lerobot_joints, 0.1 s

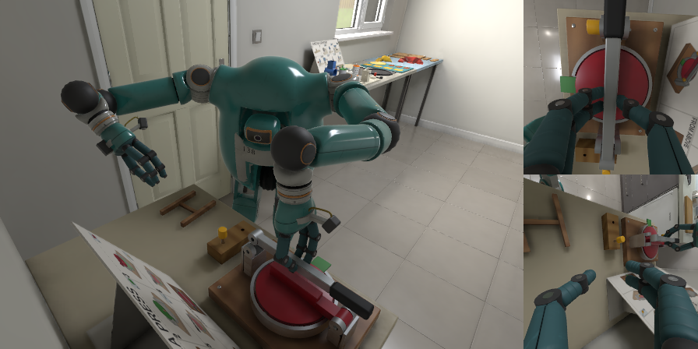R joints 57 72 -23 102 113 -80 -22, 473 -210 197, 9 66 -74, 44 64 63, 41, tips 0 -30 146, 12 29 147, -12 28 146. L joints 95 35 -58 59 -106 104 8, 610 148 140, 6 13 -99, 84 -54 -2, 11, tips 0 14 145, 12 -15 146, -12 -14 147. Torso joints 468. Base. Camera 1029 137 579, -85 -13 -51, -17 98 4
{"right_j1.pos": 57.0, "right_j2.pos": 71.6, "right_j3.pos": -23.0, "right_j4.pos": 101.5, "right_j5.pos": 113.3, "right_j6.pos": -80.1, "right_j7.pos": -22.0, "right_grip.pos": 33, "right_thumb_x.pos": 0.0, "right_thumb_y.pos": -29.9, "right_thumb_z.pos": 145.7, "right_index_x.pos": 11.5, "right_index_y.pos": 28.8, "right_index_z.pos": 146.8, "right_middle_x.pos": -11.5, "right_middle_y.pos": 28.4, "right_middle_z.pos": 146.4, "left_j1.pos": 95.4, "left_j2.pos": 35.1, "left_j3.pos": -58.1, "left_j4.pos": 59.1, "left_j5.pos": -106.2, "left_j6.pos": 103.6, "left_j7.pos": 8.1, "left_grip.pos": 9, "left_thumb_x.pos": 0.0, "left_thumb_y.pos": 13.7, "left_thumb_z.pos": 144.9, "left_index_x.pos": 11.5, "left_index_y.pos": -14.7, "left_index_z.pos": 146.2, "left_middle_x.pos": -11.5, "left_middle_y.pos": -14.5, "left_middle_z.pos": 146.8, "t1.pos": 468.0, "forward.pos": 0.0, "left.pos": 0.0, "turn_left.pos": 0.0}

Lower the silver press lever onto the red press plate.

{"right_j1.pos": 56.9, "right_j2.pos": 71.7, "right_j3.pos": -23.0, "right_j4.pos": 101.6, "right_j5.pos": 113.4, "right_j6.pos": -80.1, "right_j7.pos": -22.1, "right_grip.pos": 33, "right_thumb_x.pos": 0.0, "right_thumb_y.pos": -29.9, "right_thumb_z.pos": 145.7, "right_index_x.pos": 11.5, "right_index_y.pos": 29.3, "right_index_z.pos": 146.7, "right_middle_x.pos": -11.5, "right_middle_y.pos": 28.6, "right_middle_z.pos": 146.4, "left_j1.pos": 94.0, "left_j2.pos": 34.9, "left_j3.pos": -58.6, "left_j4.pos": 59.7, "left_j5.pos": -106.7, "left_j6.pos": 102.1, "left_j7.pos": 8.6, "left_grip.pos": 0, "left_thumb_x.pos": 0.0, "left_thumb_y.pos": -16.3, "left_thumb_z.pos": 126.9, "left_index_x.pos": 11.5, "left_index_y.pos": 10.2, "left_index_z.pos": 133.2, "left_middle_x.pos": -11.5, "left_middle_y.pos": 13.3, "left_middle_z.pos": 132.9, "t1.pos": 468.1, "forward.pos": 0.0, "left.pos": 0.0, "turn_left.pos": 0.0}
